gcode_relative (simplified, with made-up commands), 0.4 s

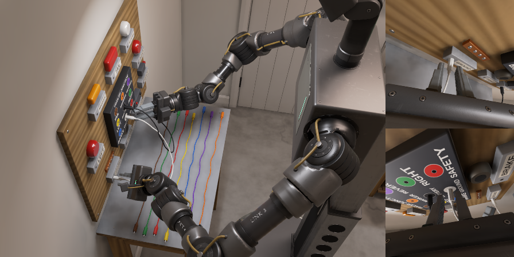R 662 -33 1106, 77 63 11, 0 17 -98, 23. L 658 185 1012, 77 -32 -55, 1 -86 51, 23. Base. Camera 293 861 2198, 11 -62 -78, -98 -20 1

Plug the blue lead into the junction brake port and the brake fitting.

T1 G91 G1 X-35.7 Y-60.9 Z2.3 A-4.2 B0.5 C-1.6 S22.9
T2 G91 G1 X-37.9 Y31.1 Z33.8 A0.8 B0.0 C2.8 S22.9
